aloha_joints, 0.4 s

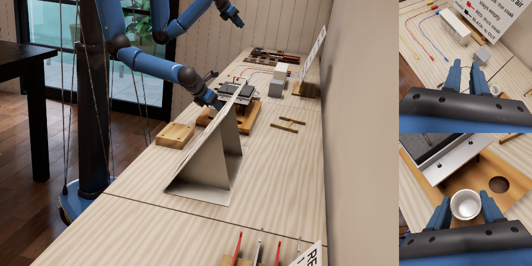R joints 1 10 76 49 -72 101, 557 -67 79, 28 71 -65, 93 -37 0, 55. L joints 24 0 140 -21 -93 -163, 432 460 351, 47 61 -64, 79 -62 0, 21. Torso joints 831. Base. Camera 1117 -1517 603, -36 85 -38, 90 43 10
[0.415, 0.003, 2.448, -0.375, -1.630, -2.839, 0.22, 0.023, 0.178, 1.319, 0.851, -1.253, 1.754, 0.58, 0.831, 0.000, 0.000, 0.000]

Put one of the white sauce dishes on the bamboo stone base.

[0.415, 0.002, 2.448, -0.375, -1.630, -2.839, 0.22, 0.024, 0.187, 1.275, 0.861, -1.231, 1.727, 0.48, 0.831, 0.000, 0.000, 0.000]
